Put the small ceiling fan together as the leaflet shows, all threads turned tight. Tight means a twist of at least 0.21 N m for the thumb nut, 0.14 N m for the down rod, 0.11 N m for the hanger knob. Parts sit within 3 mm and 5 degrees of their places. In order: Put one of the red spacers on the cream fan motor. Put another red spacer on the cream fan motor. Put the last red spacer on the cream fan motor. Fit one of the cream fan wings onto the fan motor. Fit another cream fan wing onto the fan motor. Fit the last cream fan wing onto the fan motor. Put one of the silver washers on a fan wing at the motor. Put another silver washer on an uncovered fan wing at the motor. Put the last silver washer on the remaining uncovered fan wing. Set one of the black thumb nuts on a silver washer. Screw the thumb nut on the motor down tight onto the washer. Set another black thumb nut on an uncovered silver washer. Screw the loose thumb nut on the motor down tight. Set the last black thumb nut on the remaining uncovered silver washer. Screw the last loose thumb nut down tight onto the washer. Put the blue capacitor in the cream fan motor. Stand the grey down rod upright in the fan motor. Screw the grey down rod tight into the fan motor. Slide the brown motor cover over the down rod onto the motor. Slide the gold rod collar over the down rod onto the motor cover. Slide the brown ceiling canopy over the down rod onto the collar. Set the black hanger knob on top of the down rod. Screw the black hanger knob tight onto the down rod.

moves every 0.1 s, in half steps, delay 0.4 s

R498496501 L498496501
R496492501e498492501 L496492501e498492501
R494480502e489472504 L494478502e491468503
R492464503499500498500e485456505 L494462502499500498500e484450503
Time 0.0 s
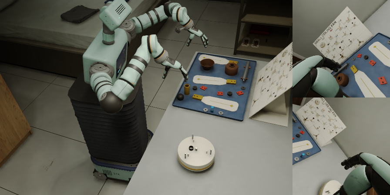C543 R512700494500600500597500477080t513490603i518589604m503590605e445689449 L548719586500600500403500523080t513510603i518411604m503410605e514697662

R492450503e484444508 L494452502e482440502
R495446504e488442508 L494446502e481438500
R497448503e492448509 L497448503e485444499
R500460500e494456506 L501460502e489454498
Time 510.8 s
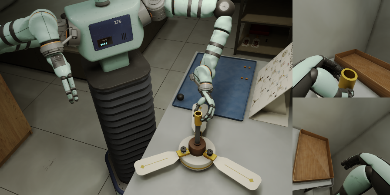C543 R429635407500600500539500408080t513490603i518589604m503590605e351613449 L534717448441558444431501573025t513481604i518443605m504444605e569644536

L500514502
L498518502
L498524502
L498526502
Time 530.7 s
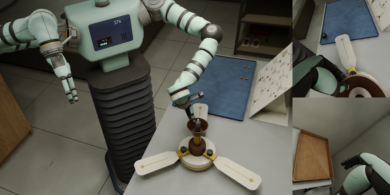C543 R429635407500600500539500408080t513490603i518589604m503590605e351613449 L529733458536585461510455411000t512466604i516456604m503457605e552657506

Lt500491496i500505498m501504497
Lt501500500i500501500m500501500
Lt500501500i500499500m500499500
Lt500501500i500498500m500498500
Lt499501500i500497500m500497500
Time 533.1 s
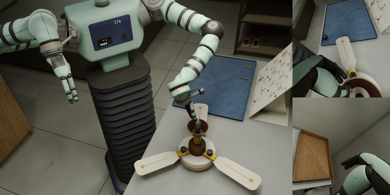C543 R429635407500600500539500408080t513490603i518589604m503590605e351613449 L529725458536585461509455411015t513474605i518447605m503447605e553650507

L502482565509514512500t500516500i500484500m500485500
L504504589514514515500t500518500i500483500m500484500
L504526608516516515500i500488500m500488500
L502540616518516514500
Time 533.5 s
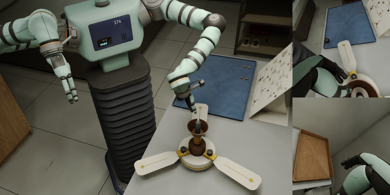C543 R429635407500600500539500408080t513490603i518589604m503590605e351613449 L529716460534586461508456411019t513476605i518445605m503445605e556643510

L498548617518516514500
L493554614520514514500
L493558612519514510500
L490562609518514508500
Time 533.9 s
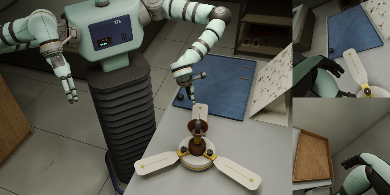C543 R429635407500600500539500408080t513490603i518589604m503590605e351613449 L530719480520592466501465406054t513494605i518427606m503427605e564645523

L489566607518512508500
L489568605518512506500
L486570602515512505500
L485574598515512505500
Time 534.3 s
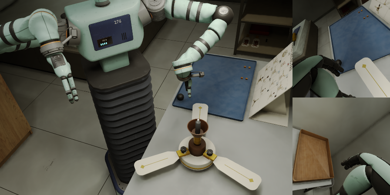C543 R429635407500600500539500408080t513490603i518589604m503590605e351613449 L528731505509597477493478403058t513496605i518426606m503426605e568653536

L486576593515510503500
L485576586513510501500
L486572573511510502500
L488562556506508501500
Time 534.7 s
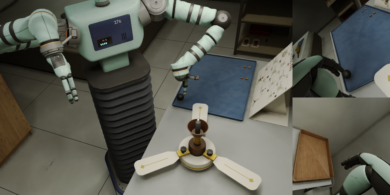C543 R429635407500600500539500408080t513490603i518589604m503590605e351613449 L525748528502599489485490402058t513496605i518426606m503426605e568664544

L492550539504506501500
L495536522
L496522511500502500500
L497508505
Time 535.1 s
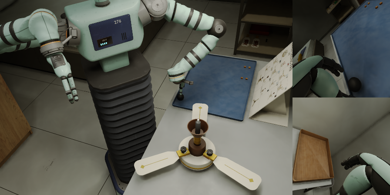C543 R429635407500600500539500408080t513490603i518589604m503590605e351613449 L522765545500600498477499403058t513496605i518426606m503426605e564677549

hold
hold
hold
hold
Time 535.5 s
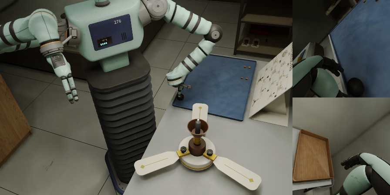C543 R429635407500600500539500408080t513490603i518589604m503590605e351613449 L521772550500600500475500403058t513496605i518426606m503426605e562681550

hold
L500498500
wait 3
L498512502
L498526502
L498530502
L497528503t500497500i500502500m500503500
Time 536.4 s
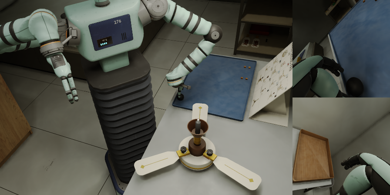C543 R429635407500600500539500408080t513490603i518589604m503590605e351613449 L522772549500600500475500403058t513496605i518426606m503426605e562681550

L498522502t500492500i500507500m500508500
L500514500500500500500t500488500i500511500m500512500
L500506502t500489500i500511500m500512500
L498500502t500489500i500511500m500505500
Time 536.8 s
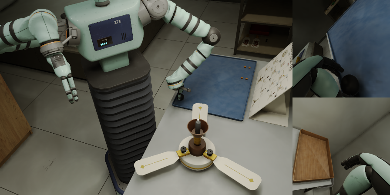C543 R429635407500600500539500408080t513490603i518589604m503590605e351613449 L521779550500600500475500403057t513496605i518426606m503426605e559685549

Lt500501500i500501500
Lt500493499i500504499m500502499
Lt501485497i499509498m500505499
Lt502479495i499513497m500506498
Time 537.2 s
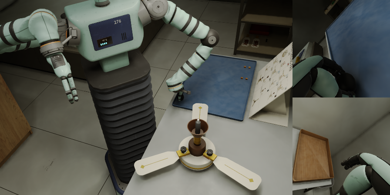C543 R429635407500600500539500408080t513490603i518589604m503590605e351613449 L521781550500600500475500403037t513487605i518437606m503437606e558686549

hold
Lt502479495i500516497m501509498
Lt501483496i500514497m501508498
Lt500486498i499512498m501507499
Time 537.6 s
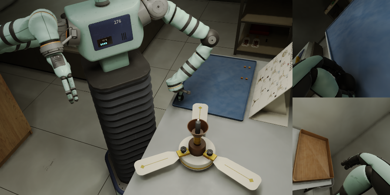C543 R429635407500600500539500408080t513490603i518589604m503590605e351613449 L521781550500600500475500403035t513485605i518437606m503438605e558686549

L498494502t500485497
L498488502i499510498
L500482500t501484497
L500476500
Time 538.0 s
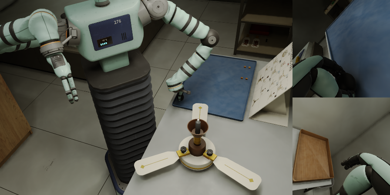C543 R429635407500600500539500408080t513490603i518589604m503590605e351613449 L521781550500600500475500403035t513486604i518438606m503438605e558686549

L500472502
L498472502
L498474502
L498480500
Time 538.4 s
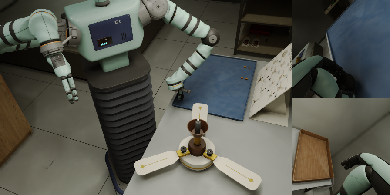C543 R429635407500600500539500408080t513490603i518589604m503590605e351613449 L521778550500600500475500403035t513486605i518438606m503439606e560684549

L500488500
hold
hold
hold
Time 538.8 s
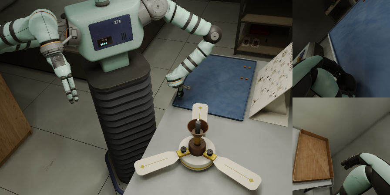C543 R429635407500600500539500408080t513490603i518589604m503590605e351613449 L521773550500600500475500403035t513486605i518438606m503439606e561681549

B503497500
B511489500
B521480499
B525476499
B519481499
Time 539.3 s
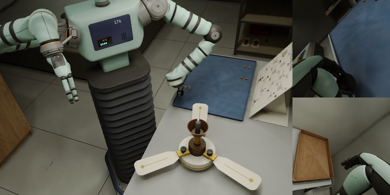C543 R429635407500600500539500408080t513490603i518589604m503590605e351613448 L521772550500600500475500403035t513486605i518438606m503439606e561681549

B509491500
hold
hold
hold
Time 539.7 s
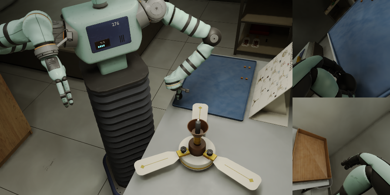C543 R424635396500600500539500408080t513490603i518589604m503590605e346613437 L517772538500600500474500403035t513486605i518438606m503439606e557681537

hold
hold
hold
hold
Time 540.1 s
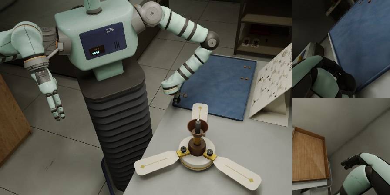C543 R424635395500600499539500408080t513490603i518589604m503590605e346613436 L516772537500600500475500403035t513486605i518438606m503439606e557681537

hold
hold
L503476505498490500500
R502494510 L503450495498478500500
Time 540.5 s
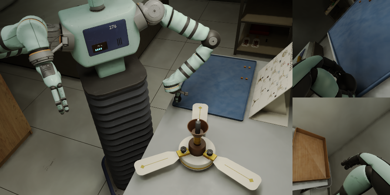C543 R423636394500600500539500408080t513490603i518589604m503590605e346613436 L516772537500600500475500403035t513486605i518438606m503439606e557681536

L503430477500468500500t502483497i499511498m500506498
L503416460502462500500t502481496i499512497m500507498
L504404448500454500500t502479495i499513497
L505400439500448500500t501478495i499514497m500508498
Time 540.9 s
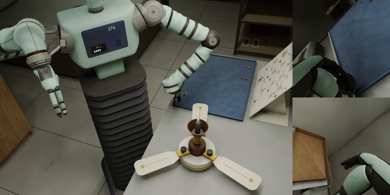C543 R424635395500600500539500408080t513490603i518589604m503590605e346613436 L516769536500600499480499402035t513486605i518438606m503439606e559677537

L506406437500446500500
L510412436500444500500
L511420434498444500500
L511426430498446500500
